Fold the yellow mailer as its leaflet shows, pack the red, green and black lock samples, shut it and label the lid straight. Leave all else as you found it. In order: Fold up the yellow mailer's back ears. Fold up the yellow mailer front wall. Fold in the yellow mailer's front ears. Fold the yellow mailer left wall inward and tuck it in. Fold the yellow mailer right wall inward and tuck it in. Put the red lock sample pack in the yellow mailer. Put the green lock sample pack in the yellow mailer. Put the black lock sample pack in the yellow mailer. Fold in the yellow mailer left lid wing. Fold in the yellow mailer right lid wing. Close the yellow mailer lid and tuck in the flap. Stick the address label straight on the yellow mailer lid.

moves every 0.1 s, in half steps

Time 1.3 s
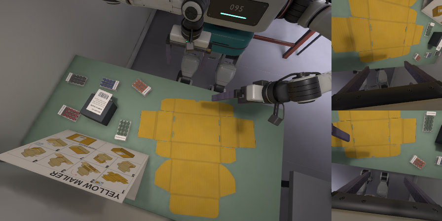C570 R523642348500600500404500528128e458585384 L563649313457585530410459487128e661595322

L406480536546458530500e496522494
L404470526553454529500e493520495
L403462513557450529500e492520494
L407460495562444527500e496530494
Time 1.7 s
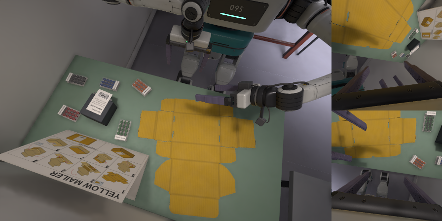C570 R523642348500600500404500528128e458585384 L541642317429559538433458439128e659599320

L413458476568440525500e496532494
L420464453574436521500e495530496
L432478430580432517500e491526496
L447496410583428514500e491528496
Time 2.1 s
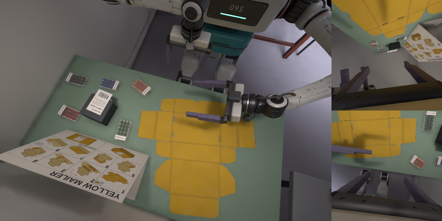C570 R523642348500600500404500528128e458585384 L525636305406528521478500402128e657605319

L462514395587426511500
L468520408588430507500
L464514437590438508500
L464512458593442512500
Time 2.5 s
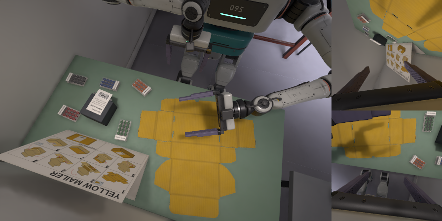C570 R523642348500600500404500528128e458585384 L517639288403520487523563426128e653610318

L471524466595444512500
L480534470591444511500e466516494
L494532463582442511500e467510495
L510526452571438513500e476508496
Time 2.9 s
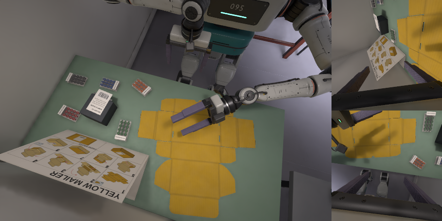C570 R523642348500600500404500528128e458585384 L514646280412528461533594495128e647613316

L522534453564436508500e471512496
L532532461560438506500e473508497
L544534469552440505500
L555530473543442501500
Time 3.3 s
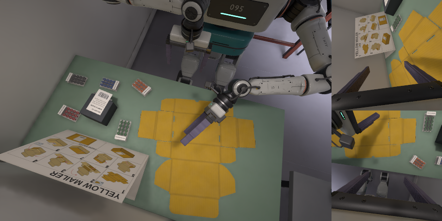C570 R523642348500600500404500528128e458585384 L522653272434546441517586548128e641616316

L562530483538444497500
L565528491537446494500e478510499
L574524486542442498500e483502499
L583526479550436506500e490482498
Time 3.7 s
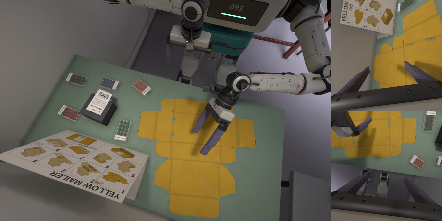C570 R523642348500600500404500528128e458585384 L537659269462567436489565575128e638617316

L582524481553432509500e494474498
L577520492550434511500e494470498
L567512505546438509500e496472498
L560506513543440507500e496474498
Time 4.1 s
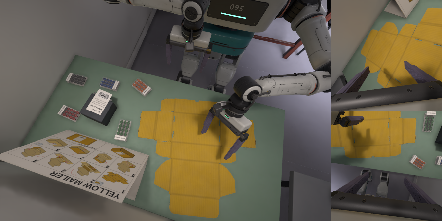C570 R523642348500600500404500528128e458585384 L554663268484587453445532577128e638611315

Re499498502 L550500519538446508500e498474499
L544496525534450506500e502478501
L536492527531456504500e496478500
L528488527527462503500e496482500
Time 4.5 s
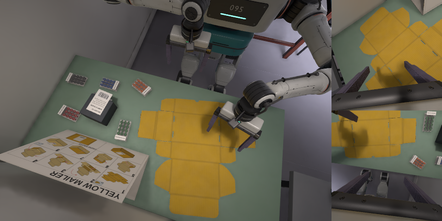C570 R523642348500600500404500528128e458585384 L563662274494596473419511557128e638606315

L522486525525466502500e496486500
L517486522521472502500e496484500
L514490519517478501500e497488501
L511490515513482501500
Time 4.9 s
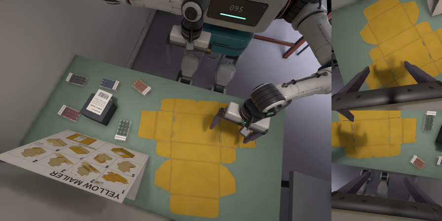C570 R523642348500600500404500528128e458585384 L566659278497599486409502540128e638603316

L508490512509488499500
L505494509506492501500
hold
hold
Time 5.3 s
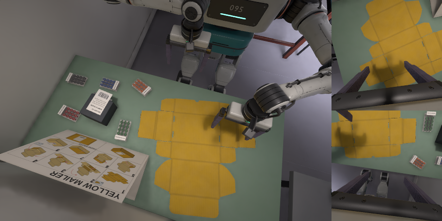C570 R523642348500600500404500528128e458585384 L567658280497599490407501536128e638602316

hold
hold
R506502502502502496500
R515506506503506493500
R523508508505510489500
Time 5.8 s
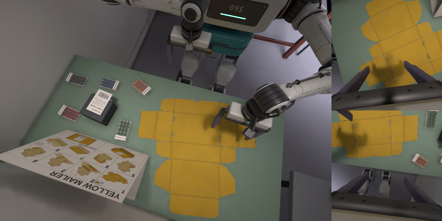C570 R525643349504600501405503531128e458586384 L567658280497599490407501536128e638602316

R532510512507514483500e495506502
R543512516509520480500e494506504
R550512519510524476500e491512505
R560510522515528470500e491516507
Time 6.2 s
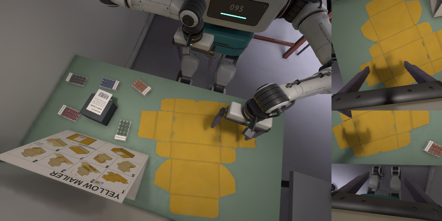C570 R535645352521598507413515547128e456588385 L567658280497599490407501536128e638602316

R567504522520534467500e489520506
R572498524526540465500e491520505
R579490523532544461500e487520510
R581482519537550459500e486524512
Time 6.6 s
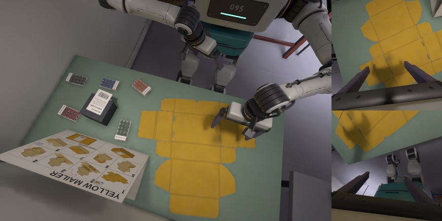C570 R552644358550585515439522576128e454592386 L567658280497599490407501536128e638602316

R581470513542554459500e486526512
R580460506549558458500e486526513
R575452493558562457500e486530513
R566446478565566456500e484532517
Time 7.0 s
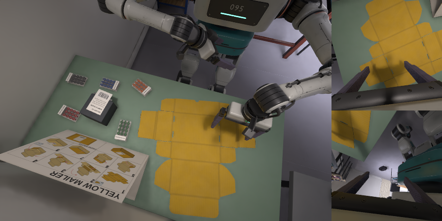C570 R569635357581558513485498599128e452597388 L567658280497599490407501536128e638602316

R553442464572568455500e485528520
R538442447579568453500e485530520
R520446428584570451500e487532520
R501452411587572450500e485524524
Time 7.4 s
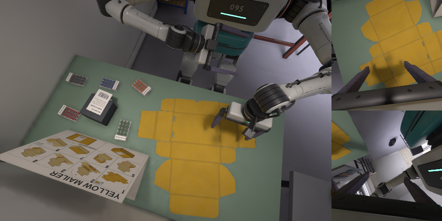C570 R576623344597523489523438575128e449603393 L567658280497599490407501536128e638602316

R479462397589572449500
R458474386593570446500
R435488378592572444500
R414502380589574445500
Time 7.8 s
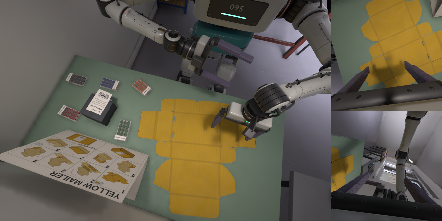C570 R565618318584508447510400501128e447607397 L567658280497599490407501536128e638602316

R399516389587574444500
R389528403583574444500
R385540422577572446500
R388548447571568452500
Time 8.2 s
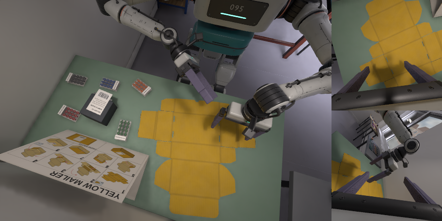C570 R540626299551523417455425451128e445607399 L567658280497599490407501536128e638602316

R394552472566564457500
R406558497565562460500
R416564518563560464500
R428564536562556468500
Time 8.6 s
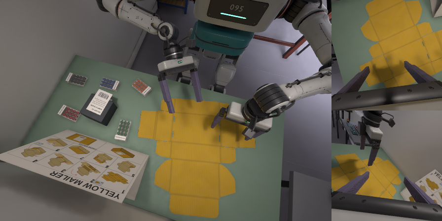C570 R520639300523554419416470456128e445605401 L567658280497599490407501536128e638602316

R440562555558552472500
R450556570555550478500
R459550580554546482500
R468542584553542483500
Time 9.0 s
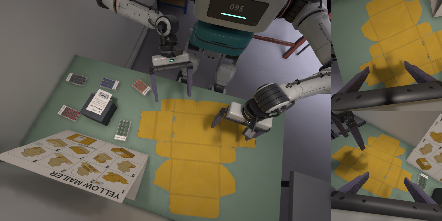C570 R509651316509581442401499485128e445602402 L567658280497599490407501536128e638602316

R475532589549536488500
R481522590547532492500
R484514587544530495500
R489508582538524497500
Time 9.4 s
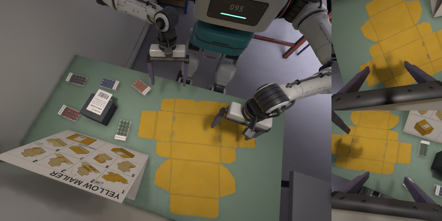C570 R505656336503596471401506511128e445600402 L567658280497599490407501536128e638602316

R489502576533520499500
R491496568530518500500
R493494558526514500500
R495494548522510501500
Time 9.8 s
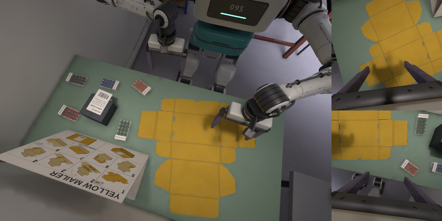C570 R503655350501600491403503524128e445599403 L567658280497599490407501536128e638602316

R496494540517508501500
R497496527513506501500
R497496516508504501500
R499498508
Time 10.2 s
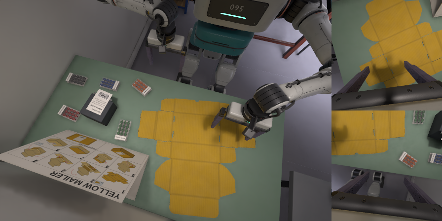C570 R502654356500600500404500529128e445598403 L567658280497599490407501536128e638602316

hold
hold
B501500499
B510500489
B524499472
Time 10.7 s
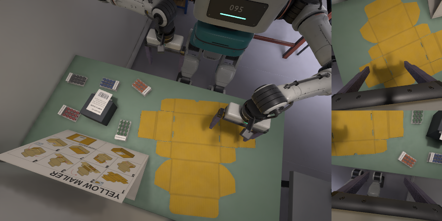C570 R500654355500600499405500531128e444598403 L563657278496599490407500538128e636602313

L495504496 B538499457
R496502498 L494504498 B545498451
B542498454
B530499466
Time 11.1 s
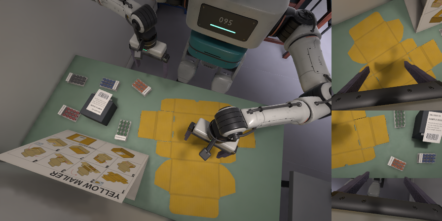C570 R485654350500600500410500544128e437598406 L536658264495599491414501551128e614602290

B513500485
R504498502 L506496501 B501500505
B497500524
B498500539
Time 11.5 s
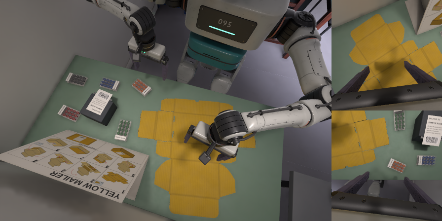C570 R486654346500600500409500541128e435598402 L540658262496599490412501548128e613602287

R502502496 L501502498 B500500552
B501500561
L502500501 B501500565
L502500501 B500500565
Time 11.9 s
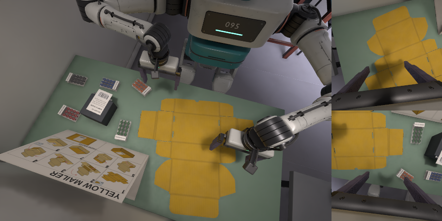C570 R498654330500600500403500523128e438598377 L567658258497599490405501530128e633602296

B500500561
B500500553
B500500540
L497500501 B500500525
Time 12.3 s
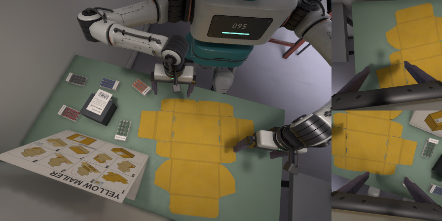C570 R510654320500600500400500508128e443598356 L589658259499599489401500516128e650602308

hold
R497500501 L496500498
hold
hold
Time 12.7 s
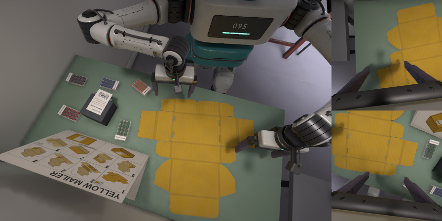C570 R510654320500600500400500508128e444598354 L589658259499599489401501515128e650602309

hold
R490510478 L498524499500500500460
R478520454497498501460 L494552499500502500460
R465532429496498500460 L490582498500502500460
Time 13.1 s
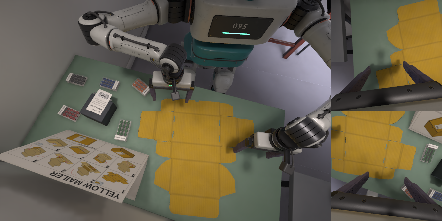C570 R507657313500600499400500507128e444599354 L588666259499599489401501516107e650605309

R458540410494498499460 L490598498500502500460
R453544402493498501500 L494588499500500500460
R452544399492498503460e511514481 L498562499500500500460
R454544400493498501460e515510476 L498530499500500500460
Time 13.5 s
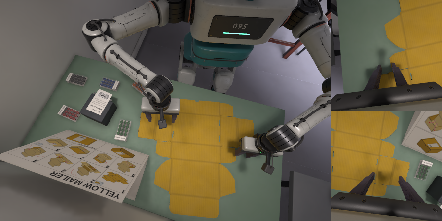C570 R496667291500600495400500505087e445604350 L587683259499599490401501516027e649614309

R454544400493496501460 L498508499500500500463
R453548402491496501460 L500500500
R457552408491498501460
R470552437495498502462 L500500500
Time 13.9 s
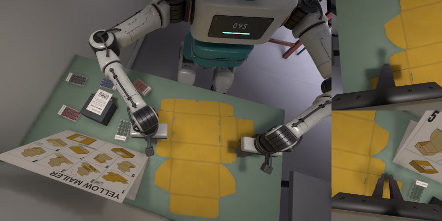C570 R487678271500600491400500503007e450608344 L587683259499599490401501516000e649615309

R487548468
R497528488
R500508496
R500500500
